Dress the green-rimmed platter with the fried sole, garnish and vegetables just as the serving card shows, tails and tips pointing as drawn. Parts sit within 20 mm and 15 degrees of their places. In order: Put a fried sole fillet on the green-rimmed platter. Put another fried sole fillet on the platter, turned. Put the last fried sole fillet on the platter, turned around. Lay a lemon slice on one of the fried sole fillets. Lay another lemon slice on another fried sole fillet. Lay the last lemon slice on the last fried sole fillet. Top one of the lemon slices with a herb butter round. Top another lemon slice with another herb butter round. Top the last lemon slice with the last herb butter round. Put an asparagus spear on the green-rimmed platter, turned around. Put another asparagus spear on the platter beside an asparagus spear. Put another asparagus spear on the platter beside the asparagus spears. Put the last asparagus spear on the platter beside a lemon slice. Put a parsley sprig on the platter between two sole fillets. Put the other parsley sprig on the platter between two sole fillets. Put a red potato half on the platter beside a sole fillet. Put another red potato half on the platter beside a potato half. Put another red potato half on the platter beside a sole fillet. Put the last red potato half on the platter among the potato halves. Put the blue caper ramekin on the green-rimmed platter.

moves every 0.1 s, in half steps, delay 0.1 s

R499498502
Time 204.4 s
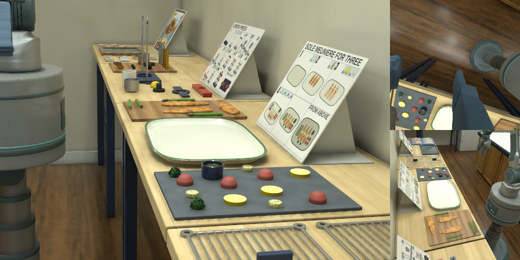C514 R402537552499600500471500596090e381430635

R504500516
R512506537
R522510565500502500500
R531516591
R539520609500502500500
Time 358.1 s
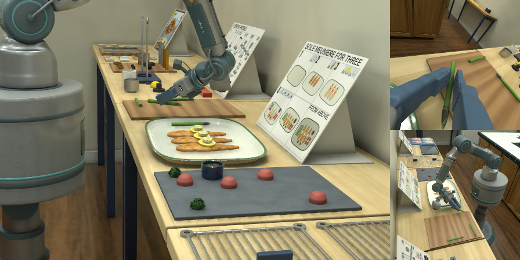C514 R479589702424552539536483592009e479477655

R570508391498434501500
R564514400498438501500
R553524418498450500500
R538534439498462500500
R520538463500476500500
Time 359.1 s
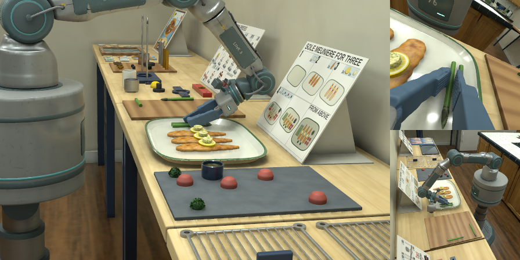C514 R496600677415552494483484597009e487500655

hold
R498498498500500500510
hold
R498496498
hold
hold
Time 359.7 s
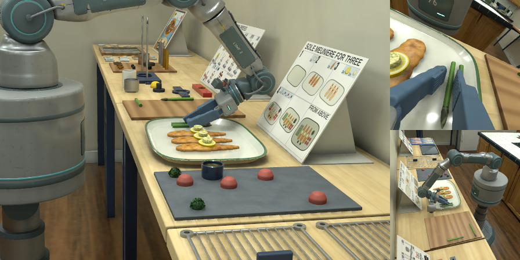C514 R497600677415552494483484597019e487500655

hold
R498496500
R498482500
R496462499
R484446514500488500500
R468440536500468500500
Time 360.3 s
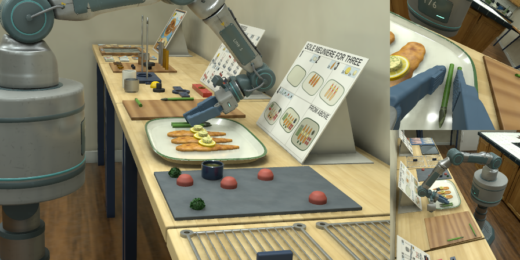C514 R496594677415552493483484597019e485494656

R450454560500450500500
R438472577500440500500
R436486583500434500500
R437494582500432500500
R438498581500432500500
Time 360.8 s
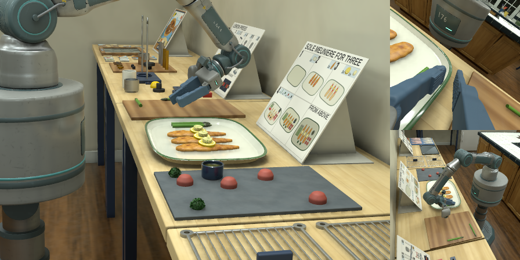C514 R482586696430553452437484576019e468493682

R438498582500434500500
R439498583500434500500
R440498584500434500500
R442500583500434500500
R444502581500436500500
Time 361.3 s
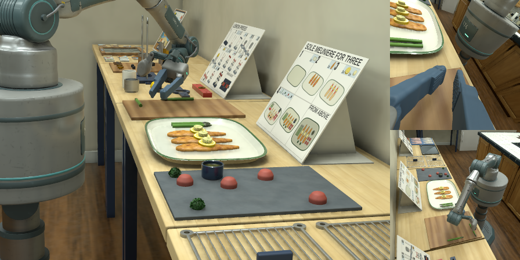C514 R466586720472552419404484523019e442500705

R451506574500444500500
R458512563500452500500
R470522545502464500500
R481528528502476500500
R490522512500488500500
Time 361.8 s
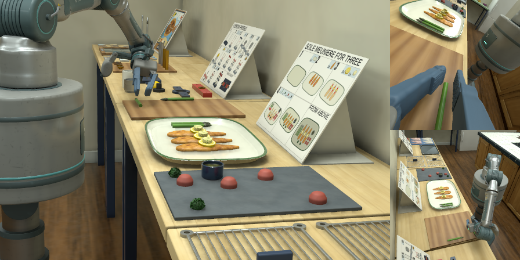C514 R455590737510552416404484479019e424509714

hold
R499498498
hold
hold
hold
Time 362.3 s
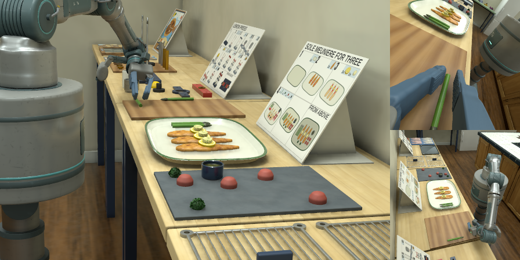C514 R455593739513552416404484476019e423510714

hold
R499498494
hold
R499496496
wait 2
R499500494500502500500
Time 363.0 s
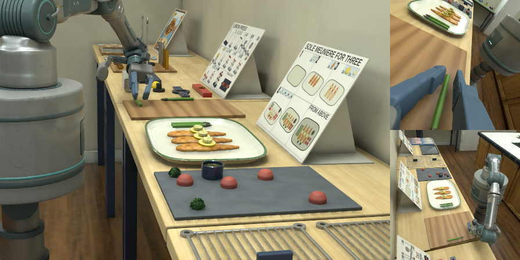C514 R455593738513552416404484476019e423510714

R502506490500504500500
R502514492
R499518496
R497520495
R499516496
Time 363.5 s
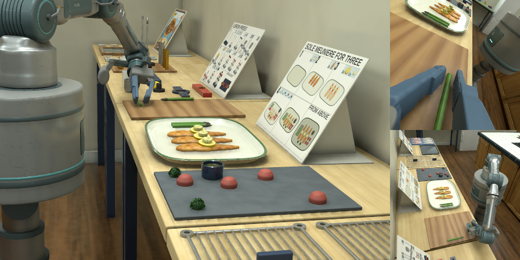C514 R455597738511552415404484477019e424514714

R500508498
R498502498
hold
hold
R498502498502500500488
hold
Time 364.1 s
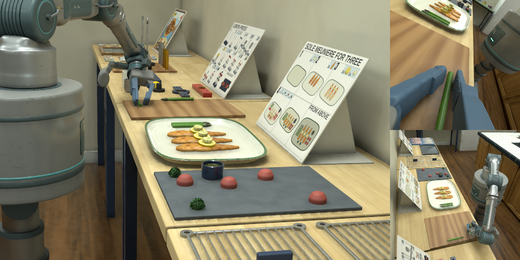C514 R455598738512552415404485478018e424515714

hold
hold
hold
hold
hold
hold
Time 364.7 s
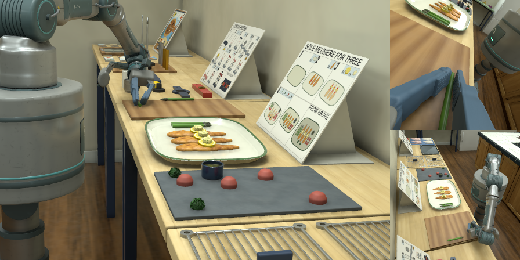C514 R455598738512552415404485477009e424515714

R500480490500504500500
R505462479500510500500
R521454449502530500500
R535462421502550500500
R545476402502564500500
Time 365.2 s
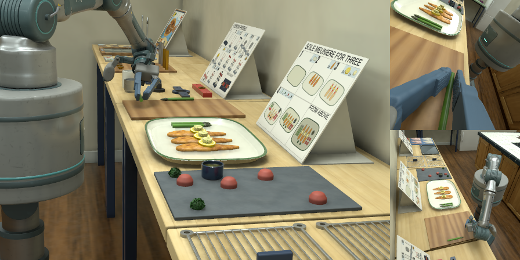C514 R461590725489553416401485504009e433503710

R546486396500570502500
R548492395500570502500
R548494399500570500500
R548496401500570500500
R552498401500570500500
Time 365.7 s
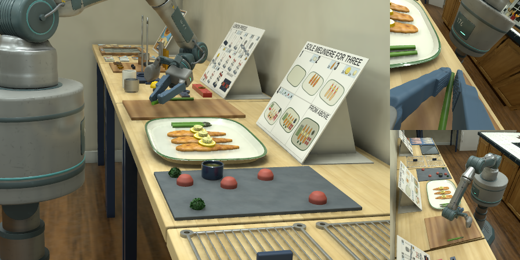C514 R474589698439552441425484564009e461492689

R553498401500570500500
R551500404500568500500
R549506409500562500500
R545514420500556500500
R535528437498544499500
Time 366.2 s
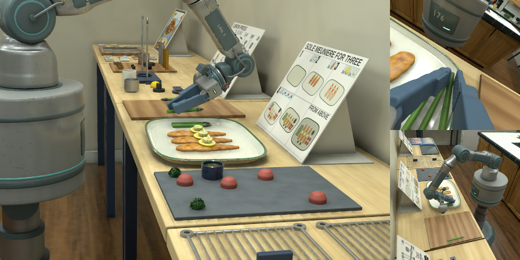C514 R487591676417552482470484594009e482488659

R524536455498530499500
R511536478500514498500
R503530494
R498516500
hold
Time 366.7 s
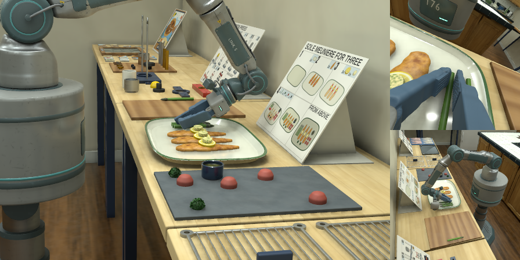C514 R490600670415552494483484597009e487493652

hold
R498498500
R498498500500500500503
hold
hold
R498496498
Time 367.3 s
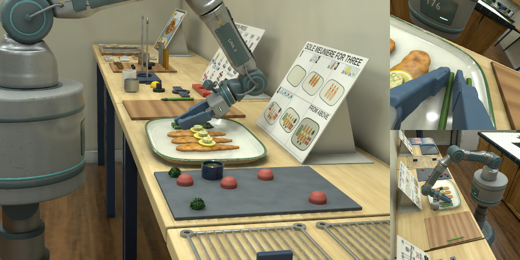C514 R490600670415552494483484597012e487493652

R498492500
R498472500
R498454502500496500500
R497446520500476498500
R495450542500454498500
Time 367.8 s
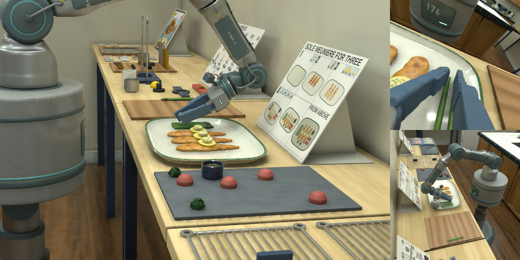C514 R490592671416553488476484596012e484488655

R495464558500438500500
R496480562500430500500
R498490564500426500500
R500492565501426498500
R499496564501428499500
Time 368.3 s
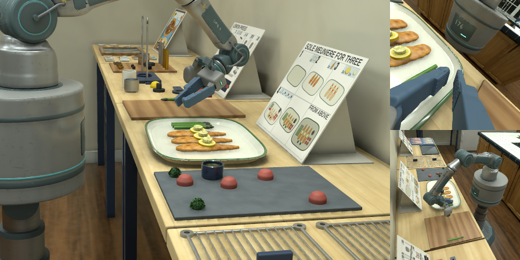C514 R490586691445554437419484557012e470493680

R502496564502428499500
R503498564502428499500
R505498568502428499500
R504498570502428499500
R503498570502428500500
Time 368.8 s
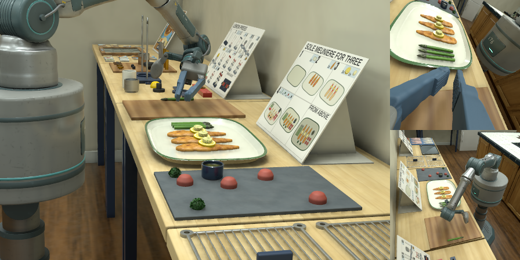C514 R492586710497555417402484493012e452496698

R503498570502428498500
R506498573502428498500
R505498576502428501500
R503498577502428501500
R502496577504428500500
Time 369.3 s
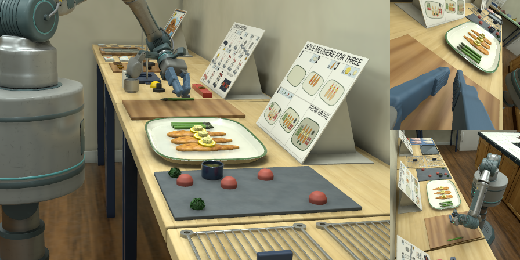C514 R493586731550556434428484433012e434490706

R501496577504428501500
R502498579501430501500
R501500582501430502500
R499504581503430501500
R498504576503430501500
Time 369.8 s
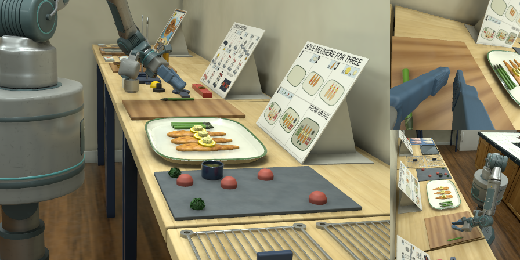C514 R493587754579557479485484402012e423480707

R496508569502438501500
R496512559502448502500
R496522540502462502500
R498524524502474502500
R500516510
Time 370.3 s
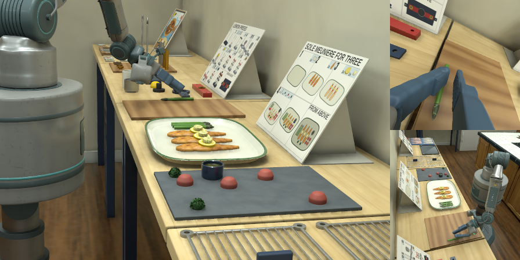C514 R492592767581558509522484404012e422478706

R500504500500496500500
hold
hold
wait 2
R500496498
hold
